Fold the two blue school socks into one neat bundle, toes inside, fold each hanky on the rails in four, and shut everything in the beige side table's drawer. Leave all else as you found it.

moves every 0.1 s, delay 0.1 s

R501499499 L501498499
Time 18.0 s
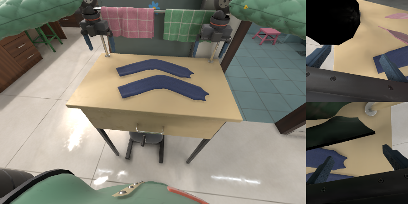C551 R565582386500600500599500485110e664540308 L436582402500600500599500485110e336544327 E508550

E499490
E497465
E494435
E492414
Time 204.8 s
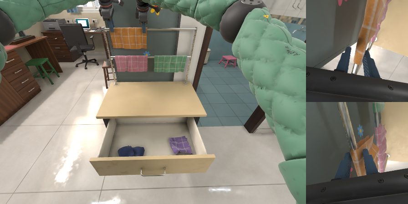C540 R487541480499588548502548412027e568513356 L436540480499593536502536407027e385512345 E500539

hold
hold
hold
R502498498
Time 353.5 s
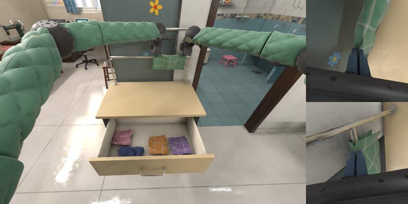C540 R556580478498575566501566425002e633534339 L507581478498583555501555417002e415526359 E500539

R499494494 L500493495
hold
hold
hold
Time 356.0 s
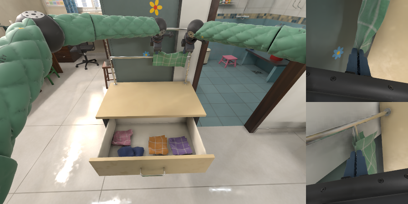C540 R557572471498576564502565424002e637529335 L507572470499580560502560420002e408518355 E500539

R498484476498500500500 L497484475502500500500
R497486472498500500500 L495486473
R496488471498500500500 L494488471499500500500
R495492473498500499500e503496497 L492492473498500500500e491497496
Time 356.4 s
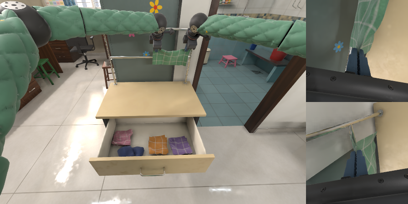C540 R556566461498578563502563422002e642526331 L506566460499578563502563422002e401513352 E500539

R493497477497500499500 L491497476497500500500
R489504480496500500500 L487505481496500500500
R486512483496500500500 L483512483496500500500
R482519485495500500500 L480519485495500500500
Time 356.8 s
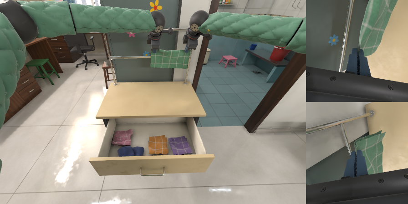C540 R553566452499581559502559420002e643525330 L502566451499581559501559419002e394513350 E500539

R480522486495500500500 L478522487495500499500
R480523489495500500500 L479524489495500499500e488516501
R482523492496500499500 L480523492496500500500
R483522495496500500500 L483521494496500500500
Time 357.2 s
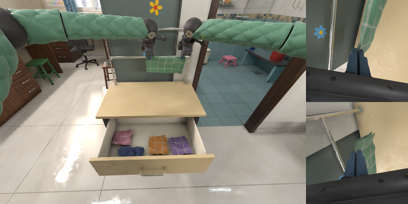C540 R545576448499584554502554416002e640528333 L494577446499584554502554416002e387517348 E500539

R484522496497500500500 L484522496496500500500
R484522498497500500500 L485523497497500500500
R485523498497500500500e483511514 L484523498497500500500
R485523498497500500500 L484523498e496516502
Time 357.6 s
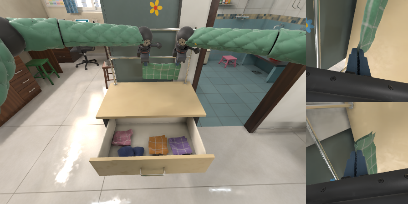C540 R539587447499587550502550413002e635531337 L487587445499587550502550413002e382523348 E500539

R485523497498500500500 L485524497498500500500e496516502
R487524497498500500500 L487524497497500500500e498516503
R487525497497500500500 L487525498497500500500
R488523498 L489522499498500500500
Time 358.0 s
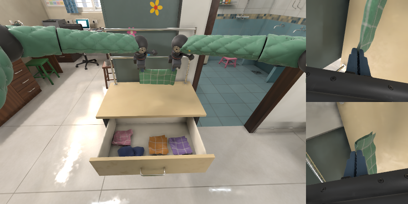C540 R534597446499589546502546411002e631535341 L482597445499589546502546411002e379527347 E500539

R490519499498500500500 L491519499498500500500
R494514499 L494514498
R496508498499500500500 L496509498499500500500
R498503498 L498504498
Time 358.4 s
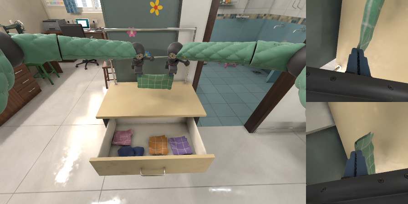C540 R530605446499590544502544410002e629538342 L478605445499590544502544410002e377531347 E500539

hold
hold
hold
hold
